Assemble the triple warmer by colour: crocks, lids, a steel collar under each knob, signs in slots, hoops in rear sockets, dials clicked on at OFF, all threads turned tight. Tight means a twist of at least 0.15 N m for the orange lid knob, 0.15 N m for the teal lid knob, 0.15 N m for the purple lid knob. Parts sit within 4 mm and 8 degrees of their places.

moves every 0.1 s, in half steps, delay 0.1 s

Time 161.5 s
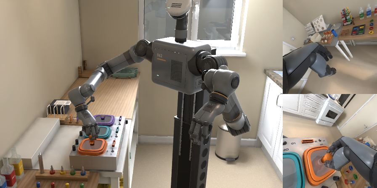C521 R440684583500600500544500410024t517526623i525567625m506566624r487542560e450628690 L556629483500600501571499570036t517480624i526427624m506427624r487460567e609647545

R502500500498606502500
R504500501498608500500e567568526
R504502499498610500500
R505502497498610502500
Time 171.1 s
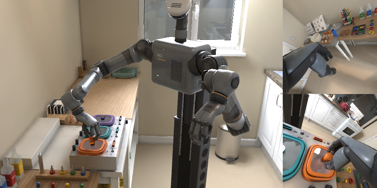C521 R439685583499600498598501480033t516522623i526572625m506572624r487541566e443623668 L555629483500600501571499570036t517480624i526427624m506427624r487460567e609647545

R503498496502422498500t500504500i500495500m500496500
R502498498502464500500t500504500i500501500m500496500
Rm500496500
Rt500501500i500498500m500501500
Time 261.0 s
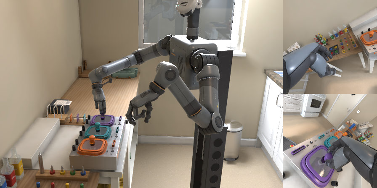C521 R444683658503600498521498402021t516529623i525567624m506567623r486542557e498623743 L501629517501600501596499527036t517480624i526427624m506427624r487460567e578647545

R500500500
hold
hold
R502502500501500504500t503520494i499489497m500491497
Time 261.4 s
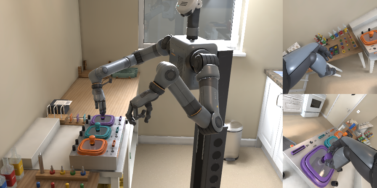C521 R444683658503600498521498402021t517529623i525567624m506566623r486542557e498623743 L501629517501600501596499527036t517480624i526427624m506427624r487460567e578647545

R502504500501506508500t502515496i499491498m500493498
R502504500501542506500t501511497i499493498m500495498
R502502502502580502500t501509498i500494499m500496499
R502502502500596500500t501507499i500495499m500497499
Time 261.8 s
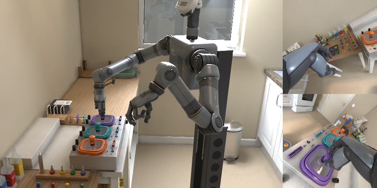C521 R444684658499600499491499400023t517528623i525568625m506567624r486542557e503622749 L501629516501600501596499527036t517480624i526427624m506427624r487460567e578647545

R502502500500596500500t501505499i500496499m500498499
R502502498500596500500t501504499e554558502
R500502498498600500500i500497499
R500502498500602502500t501504499i500496499m500498499
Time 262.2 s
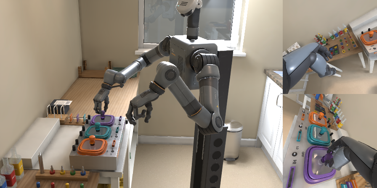C521 R444683658500600498428499431024t517527623i525567624m506567623r486542557e514633750 L501629517501600501596499527036t517480624i526427624m506427624r487460567e578647545

R500502498502602502500i500497499r500500501
R498502498500602502500m500499500
R496502497500602500500t500503500i500498500
R496502499502602500500t500501500i500499500m500499500
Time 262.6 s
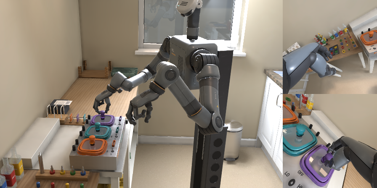C521 R444683658499600497400499509024t517526624i525567624m506567624r486543558e519649734 L502629517501600501596499527036t517480624i526427624m506427624r487460567e578647545

R496500499502592500500t501500500i500501500m500501500r500500499e490538405
R498500500502524500500t501500500i500502500m500502500
R500500500502444500500t501499500i500503500m500503500
R501500506502400500500t500498500i500503500m500503500e501450599
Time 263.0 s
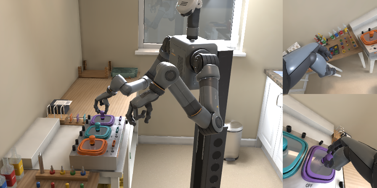C521 R443683657499600498401499516027t518525624i526569624m506569624r486542557e519652729 L501630516501600501596499527036t517480624i526427624m506427624r487460567e578647546

R503500509500390500500t499497500i500503500
R501500506500388500500m500501500
R500498500498390500500r500499503
R498498498498394500500m500501500r500498506
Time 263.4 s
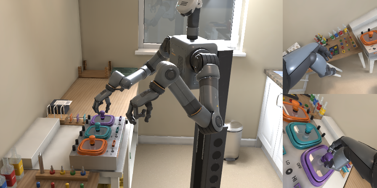C521 R444683658499600499421498439033t517522624i526572624m506571624r487542557e515636748 L501629517501600501596499527036t517480624i526427624m506427624r487460567e578647546

R498500502498402500500t500499500m500501501r500498507
R497498506500406500500i500501500r500499506
R497498506500404500500m500501501r500500504
R496498501498402498500r500500503
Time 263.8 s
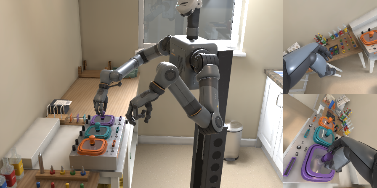C521 R443684659498600500489500401034t517522624i526573624m506572625r487540565e504621750 L501629517501600501596499527036t517480624i526427624m506427624r487460567e578647546

R496496497498396498500
R499496496498390498500
R501498496500390498500
R500498498500388500500t500505500i500496500m500495500
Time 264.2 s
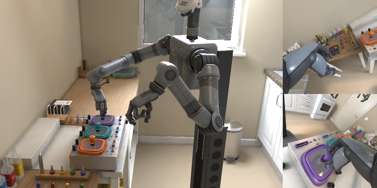C521 R443684659498600499555500417035t517521624i526573624m506572625r487540567e491621736 L501629517501600501596499527036t517480624i526427624m506427624r487460567e578647546

R498496498500388500500t500506500
R498496498500424498500i500496500m500494500
R500498500502508498500t500502500i500499500m500499500
R504500503502578500500t500503499i500498500m500498499r500500499e531504565
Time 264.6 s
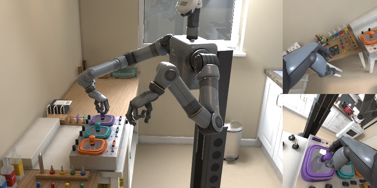C521 R443684657499600499586501449026t517527624i526570625m506567625r487540567e485621725 L501630516501600501596499527036t517480624i526427624m506427624r487460567e579647546

R503500507500606500500t500504499r500500497
R503498507498610500500t501505499i500497500m500497499
R502500502498612500500i500497499r500500497
R502500498500608500500m500496499r500500497
